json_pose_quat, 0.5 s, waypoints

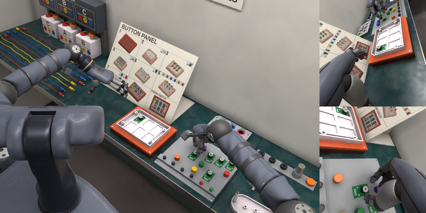R 576 -93 900, 0 0 -100, 77 64 0, 14, tips 15 27 124, 15 67 125, 6 44 74, -10 40 66, -22 39 60. L 595 330 932, 5 -17 -98, -28 94 -17, 96, tips 16 33 110, 21 -126 110, 4 -127 112, -12 -128 108, -30 -122 87. Camera -136 -293 1724, 67 34 -66, 51 -86 6
{"right": {"position": [0.576, -0.093, 0.900], "rotation": [0.000, -0.423, -0.906, -0.002], "gripper": 0.014, "thumb": [0.015, 0.027, 0.124], "index": [0.015, 0.067, 0.125], "middle": [0.006, 0.044, 0.074], "ring": [-0.010, 0.040, 0.066], "little": [-0.022, 0.039, 0.060]}, "left": {"position": [0.595, 0.330, 0.932], "rotation": [0.011, -0.143, 0.986, -0.087], "gripper": 0.096, "thumb": [0.016, 0.033, 0.110], "index": [0.021, -0.126, 0.110], "middle": [0.004, -0.127, 0.112], "ring": [-0.012, -0.128, 0.108], "little": [-0.030, -0.122, 0.087]}}

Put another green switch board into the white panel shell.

{"right": {"position": [0.577, -0.092, 0.874], "rotation": [0.000, -0.424, -0.906, -0.002], "gripper": 0.008, "thumb": [0.015, 0.032, 0.124], "index": [0.015, 0.062, 0.125], "middle": [0.006, 0.043, 0.074], "little": [-0.021, 0.039, 0.059]}}
